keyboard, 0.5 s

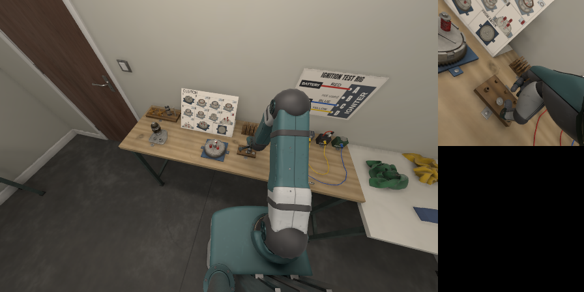R 195 805 561, 0 100 0, 7 0 100, 13, tips 17 27 107, 17 66 108, 7 44 74. Base. Head 1 54. Camera 876, 0 81 59, 100 0 0

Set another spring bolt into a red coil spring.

> d2 f2
